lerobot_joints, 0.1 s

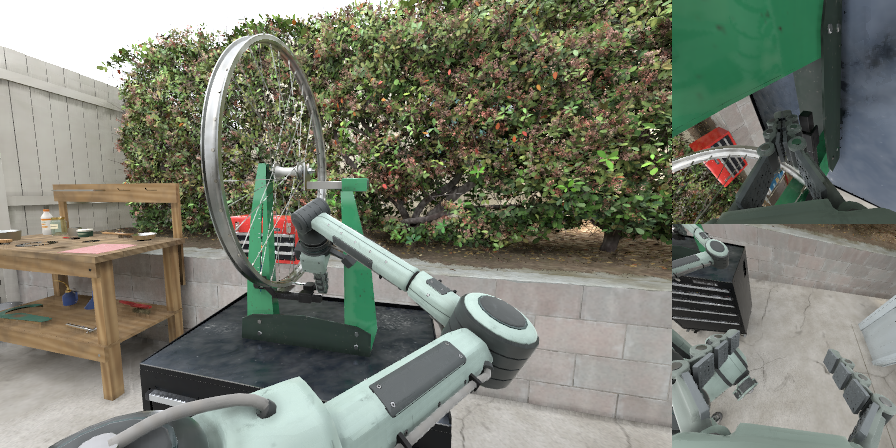R joints 36 88 47 124 -46 101 22, 276 -280 1184, 62 49 -61, 62 -79 -1, 116. L joints 87 4 68 105 117 89 -148, 426 682 955, 36 49 -79, -57 -56 -60, 0. Torso joints 270. Camera 115 80 1193, 50 86 -11, 86 -50 0
{"right_j1.pos": 35.7, "right_j2.pos": 88.0, "right_j3.pos": 46.6, "right_j4.pos": 123.8, "right_j5.pos": -46.0, "right_j6.pos": 100.8, "right_j7.pos": 21.9, "right_grip.pos": 100, "left_j1.pos": 87.4, "left_j2.pos": 4.2, "left_j3.pos": 68.0, "left_j4.pos": 105.4, "left_j5.pos": 116.7, "left_j6.pos": 88.9, "left_j7.pos": -147.5, "left_grip.pos": 0, "t1.pos": 270.2}

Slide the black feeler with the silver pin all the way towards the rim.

{"right_j1.pos": 35.7, "right_j2.pos": 88.0, "right_j3.pos": 46.6, "right_j4.pos": 123.8, "right_j5.pos": -46.0, "right_j6.pos": 100.8, "right_j7.pos": 21.9, "right_grip.pos": 100, "left_j1.pos": 87.7, "left_j2.pos": 4.1, "left_j3.pos": 67.6, "left_j4.pos": 105.4, "left_j5.pos": 116.2, "left_j6.pos": 89.1, "left_j7.pos": -147.3, "left_grip.pos": 0, "t1.pos": 270.2}
